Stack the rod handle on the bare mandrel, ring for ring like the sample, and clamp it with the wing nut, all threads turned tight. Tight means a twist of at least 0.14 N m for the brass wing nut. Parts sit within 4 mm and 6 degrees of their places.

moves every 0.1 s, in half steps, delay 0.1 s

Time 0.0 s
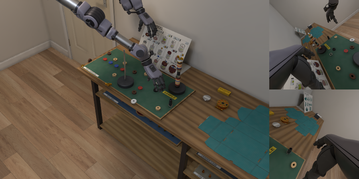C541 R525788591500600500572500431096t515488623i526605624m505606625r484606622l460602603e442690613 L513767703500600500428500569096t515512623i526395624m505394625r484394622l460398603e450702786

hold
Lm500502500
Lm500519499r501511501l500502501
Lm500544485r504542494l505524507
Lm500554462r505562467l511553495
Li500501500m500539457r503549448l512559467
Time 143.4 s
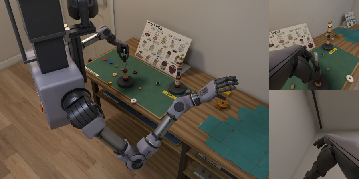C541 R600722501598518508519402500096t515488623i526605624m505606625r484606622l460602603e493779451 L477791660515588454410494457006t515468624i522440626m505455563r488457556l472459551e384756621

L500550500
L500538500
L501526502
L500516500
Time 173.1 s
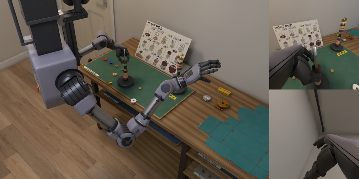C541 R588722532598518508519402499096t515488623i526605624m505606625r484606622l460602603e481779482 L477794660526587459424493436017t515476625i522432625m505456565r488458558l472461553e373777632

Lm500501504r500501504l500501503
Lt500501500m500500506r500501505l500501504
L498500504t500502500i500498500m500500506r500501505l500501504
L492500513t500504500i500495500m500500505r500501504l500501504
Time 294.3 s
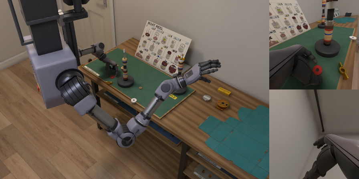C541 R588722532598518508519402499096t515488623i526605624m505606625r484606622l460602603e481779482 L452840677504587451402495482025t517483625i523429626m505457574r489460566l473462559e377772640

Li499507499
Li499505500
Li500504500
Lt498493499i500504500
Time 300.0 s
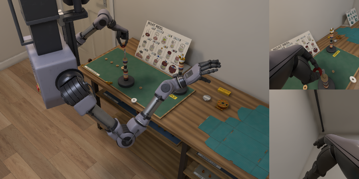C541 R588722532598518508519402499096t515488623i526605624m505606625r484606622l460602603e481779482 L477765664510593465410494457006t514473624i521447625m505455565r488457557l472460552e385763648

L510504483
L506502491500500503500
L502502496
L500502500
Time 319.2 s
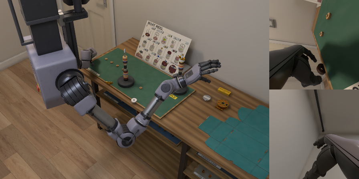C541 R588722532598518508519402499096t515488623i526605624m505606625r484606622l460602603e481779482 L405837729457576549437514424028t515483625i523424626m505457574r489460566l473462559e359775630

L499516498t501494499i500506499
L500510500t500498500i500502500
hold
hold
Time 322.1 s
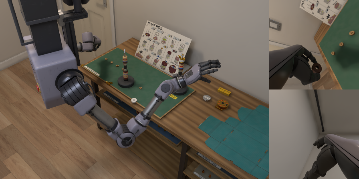C541 R588722532598518508519402499096t515488623i526605624m505606625r484606622l460602603e481779482 L420808720469590530436503424014t514474624i522436626m505455563r488458556l472460551e349757644

L571444458466506480500
L566446459466506480500
L563448458466506480500
L563452458465506478500
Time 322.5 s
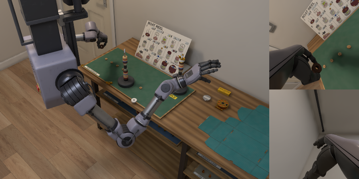C541 R588722532598518508519402499096t515488623i526605624m505606625r484606622l460602603e481779482 L435796710484598508432494427014t514474624i522436626m505455563r488458556l472460551e352749651

L559456459465506478500
L558454457467506477500
L556456458470506477500
L555458459470506477500
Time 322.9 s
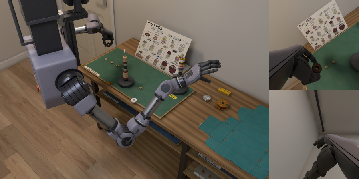C541 R588722532598518508519402499096t515488623i526605624m505606625r484606622l460602603e481779482 L448786700499599484427488432013t514474624i522436626m505455563r488458556l472460551e356744655

L553460458468506476500
L549462458468506476500
L551462457468506476500
L551462457468506476500
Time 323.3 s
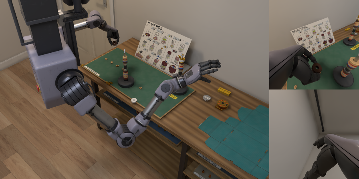C541 R588722532598518508519402499096t515488623i526605624m505606625r484606622l460602603e481779482 L460777690515591462422487439013t514474624i522436626m505455563r488458556l472460551e360744657

L550464456468506476500
L547468455471506476500
L547472455472506478500
L544478455475506481500
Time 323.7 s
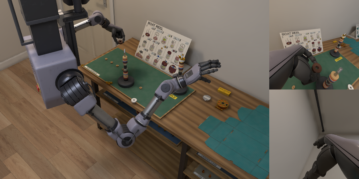C541 R588722532598518508519402499096t515488623i526605624m505606625r484606622l460602603e481779482 L471769679527577442417488445013t514474624i522436626m505455563r488458556l472460551e365747657

L538484456479506483500
L527492462485504489500
L517500471
L509504484
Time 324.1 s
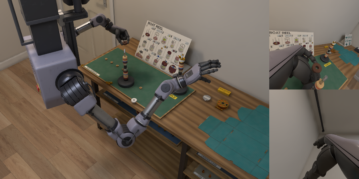C541 R588722532598518508519402499096t515488623i526605624m505606625r484606622l460602603e481779482 L478766670532565431414489450013t514474624i522436626m505455563r488458556l472460551e370752655

hold
hold
hold
L499502491
L498504480500500503500
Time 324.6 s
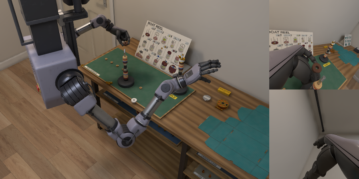C541 R588722532598518508519402499096t515488623i526605624m505606625r484606622l460602603e481779482 L479767669532565431414489450013t514474624i522436626m505455563r488458556l472460551e370753654

L495506472499500506500
L495506469499500506500
L495506472498500504500t504484496r500499500l500499500
L494506475498500504500
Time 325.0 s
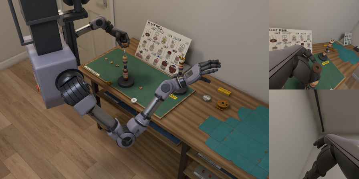C541 R588722532598518508519402499096t515488623i526605624m505606625r484606622l460602603e481779482 L478768664530565431415486450013t514474624i522436626m505455563r488458556l472460551e368754654

L497504485
L499504496
L500506500
L500508500
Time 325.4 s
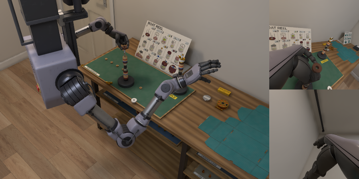C541 R588722532598518508519402499096t515488623i526605624m505606625r484606622l460602603e481779482 L477769660529565430415485450014t515474624i522436626m505455563r488457556l472459551e367755653

L500508500
L500510500
L501512502
L500514500
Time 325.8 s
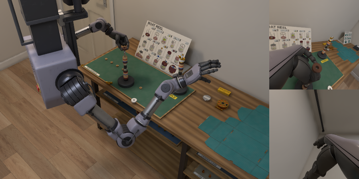C541 R588722532598518508519402499096t515488623i526605624m505606625r484606622l460602603e481779482 L477770660529565430415485450014t515474624i522436626m505455563r488457556l472459551e367755652

L500520500
L500528500
L500538500
L500546500
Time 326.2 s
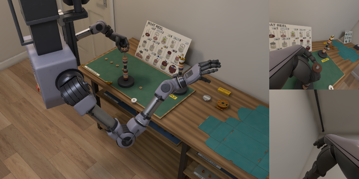C541 R588722532598518508519402499096t515488623i526605624m505606625r484606622l460602603e481779482 L477775660529565430415484450014t515474624i522436626m505455563r488457556l472459551e367758651

L500540500
L500528500
L501518502
L501512502
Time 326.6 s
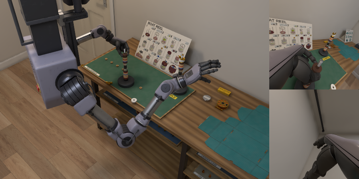C541 R588722532598518508519402499096t515488623i526605624m505606625r484606622l460602603e481779482 L477783660529565430415484450014t515474624i522436626m505455563r488457556l472459551e368762647

L500506500
hold
hold
Lt502485496
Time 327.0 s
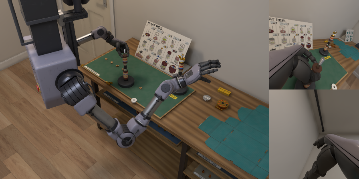C541 R588722532598518508519402499096t515488623i526605624m505606625r484606622l460602603e481779482 L477785660529565430415485450014t515474624i522436626m505455563r488457556l472459551e368763647

Lt501490498i499508498
Lt501504502i501489503m500501503r500501501
Lt500522502i502474502m500501506r500502504l500502503
Lt500530500i503467500m500499508r500502507l501503505
L502500499t500530497i503472496m500500506r500500507l500501506
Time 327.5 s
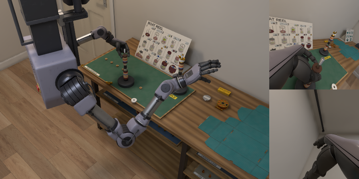C541 R588722532598518508519402499096t515488623i526605624m505606625r484606622l460602603e481779482 L477785660529565430415485450026t516481626i523424629m505456566r488458557l472460552e368763647

Lt500519496m500500505r500501506l500501505
Li501493498l500501504
Lm500501502
Lt500501500l500500501
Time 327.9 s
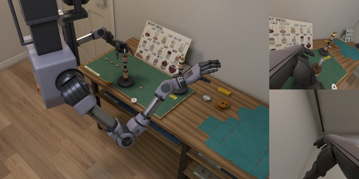C541 R588722532598518508519402499096t515488623i526605624m505606625r484606622l460602603e481779482 L477785660529565430415484450070t515511623i526396625m505456573r489459565l473462559e369763646

hold
hold
hold
L494500509t500498501i499505501
L490498521t500494501i499509501
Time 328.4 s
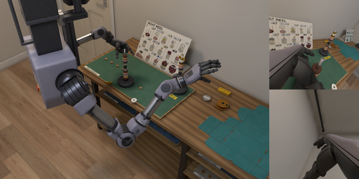C541 R588722532598518508519402499096t515488623i526605624m505606625r484606622l460602603e481779482 L478785660529565430415484450071t515512623i526395625m505457574r489460566l473463560e369763646

L483492539t500491501i499510500
L474488554t500489501i499510500
L464492567504498502500t500489501i499509496
L454500574508496504500
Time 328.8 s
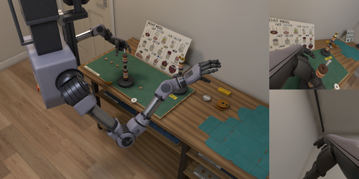C541 R588722532598518508519402500096t515488623i526605624m505606625r484606622l460602603e481779482 L474783668529565430415485450057t515504624i525408625m505457574r489460566l473463560e366758651

L444516573513494508500i500506492
L437532571515492511500t500499496i500507490
L434544563518490515500t500495492i500509489
L434550559520490515500t500492488i499509493
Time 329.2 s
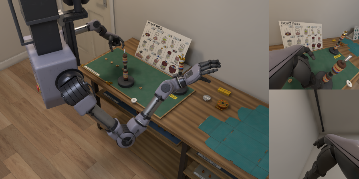C541 R588722532598518508519402499096t515488623i526605624m505606625r484606622l460602603e481779482 L463787684528572437418484445043t515496624i524419616m505457574r489460566l473463560e360747655

L434554556522492514500t500491486i499509497
L433558554522492514500t500491491i500503500
L434558549521492512500t500490496i500503500
L433558547521492512500t500500501
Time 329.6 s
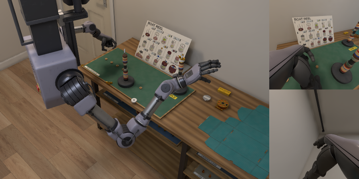C541 R588722532598518508519402499096t515488623i526605624m505606625r484606622l460602603e481779482 L448798697524584451423485437026t515484610i523429610m505457574r489460566l473463560e353741656

L433558547521492512500t500498499i499506498m500500498r500500499l500500499
L432560545521492512500t500498499i500501500m500499500r500500501l500499500
L434556541521492510500t500498499i500501500m500500501r500500501l500500501
L438552536520492508500t500495499i500502499m500500499r500500499l500500499
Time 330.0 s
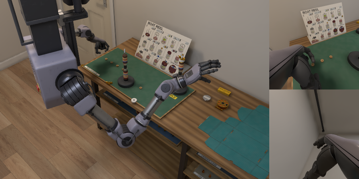C541 R588722532598518508519402499096t515488623i526605624m505606625r484606622l460602603e481779482 L433811707519592465428488431020t516480609i523433609m505457573r489460566l473462559e349740654

L450542530516494506500t500498500i500499500m500500501r500501500l500501500
L460532523513496505500t500498500r500501500
L473520514509496503500m500500501r500500501
L482514510
